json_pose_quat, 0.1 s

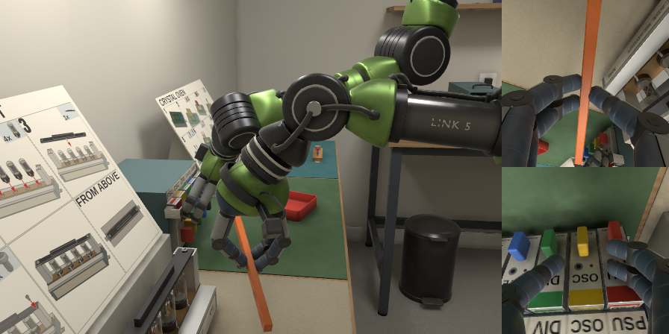R 618 -97 935, 46 -1 -89, 1 100 0, 42, tips 0 -30 146, 12 29 147, -12 29 146. L 467 162 983, 9 -24 -97, 94 34 0, 5, tips 0 11 145, 12 -11 146, -12 -11 146. Base. Camera 382 681 1286, 15 -94 -31, -99 -15 -2
{"right": {"position": [0.618, -0.097, 0.935], "rotation": [0.238, 0.003, 0.971, -0.003], "gripper": 0.042, "thumb": [0.000, -0.030, 0.146], "index": [0.012, 0.029, 0.147], "middle": [-0.012, 0.029, 0.146]}, "left": {"position": [0.467, 0.162, 0.983], "rotation": [0.109, 0.569, 0.812, -0.073], "gripper": 0.005, "thumb": [0.000, 0.011, 0.145], "index": [0.012, -0.011, 0.146], "middle": [-0.012, -0.011, 0.146]}, "base": [0.000, 0.000, 0.000]}

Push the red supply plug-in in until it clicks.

{"right": {"position": [0.636, -0.097, 0.937], "rotation": [0.245, 0.009, 0.969, -0.003], "index": [0.012, 0.029, 0.146], "middle": [-0.012, 0.029, 0.147]}, "left": {"position": [0.468, 0.162, 0.982], "rotation": [0.108, 0.569, 0.812, -0.074], "gripper": 0.000, "thumb": [0.000, -0.002, 0.139], "index": [0.012, 0.002, 0.140], "middle": [-0.012, 0.001, 0.141]}}
